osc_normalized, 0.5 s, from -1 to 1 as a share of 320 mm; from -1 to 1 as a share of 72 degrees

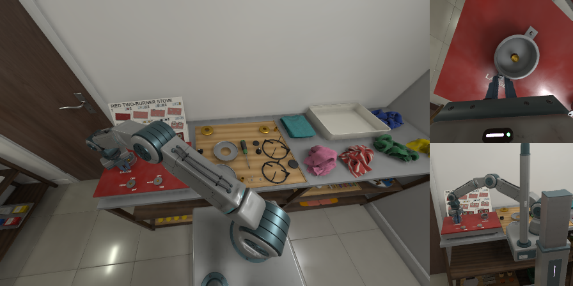R 411 576 91, -1 1 -100, 63 -78 -1, 13. Base. Camera 0 144 759, 63 -6 -78, -9 -100 0

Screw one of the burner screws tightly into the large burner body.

[-0.005, 0.008, -0.003, -0.004, 0.000, -0.423, 1.00, 0.000, 0.000, 0.000]
